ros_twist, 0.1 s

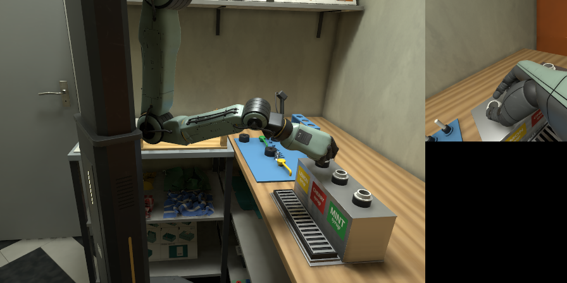R 432 -312 180, 74 17 -65, 23 -97 1, 12, tips 20 35 149, 21 79 150, 8 54 76, -14 52 67. Base. Camera -309 -800 533, 53 77 -37, 83 -56 3

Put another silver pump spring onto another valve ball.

twist: {linear: {x: 0.000, y: 0.000, z: 0.061}, angular: {x: 0.00, y: 0.00, z: 0.00}}
gripper: {position: 0.019}
thumb: {thumb_x: 0.000, thumb_y: 0.000, thumb_z: 0.000}
index: {index_x: 0.000, index_y: 0.000, index_z: 0.000}
middle: {middle_x: 0.000, middle_y: 0.003, middle_z: 0.013}
ring: {ring_x: 0.000, ring_y: 0.000, ring_z: 0.000}
cmd_vel: {linear: {x: 0.000, y: 0.000}, angular: {z: 0.00}}
